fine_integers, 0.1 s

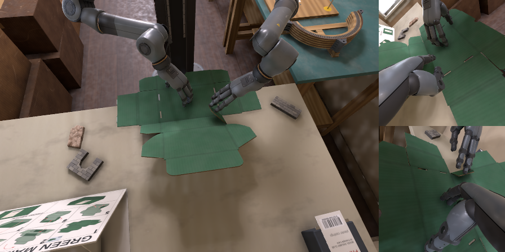R 469 -79 821, -1 -3 -100, 74 67 -3, 93, tips 17 -8 123, 29 101 125, 6 102 125, -18 102 121. L 572 133 866, 0 17 -99, 1 99 17, 49, tips 35 -81 93, 33 -140 100, 6 -154 100, -22 -142 100. Base. Camera 986 -140 1520, -45 9 -89, 19 98 1
46923,-7850,82058,-12726,-28715,573,9291,1693,-779,12298,2855,10105,12479,560,10221,12454,-1752,10185,12140,57250,13251,86621,-125,-31285,-2600,4946,3513,-8133,9282,3297,-14011,10007,560,-15447,9978,-2165,-14240,9969,0,0,0

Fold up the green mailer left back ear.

46892,-8010,81334,-12720,-28572,882,9347,1704,-793,12295,2882,10152,12437,560,10266,12542,-1769,10177,12145,57370,13232,86522,-129,-31263,-2627,4996,3515,-8144,9272,3301,-14243,9772,560,-15262,10143,-2155,-14355,9762,-20,0,2
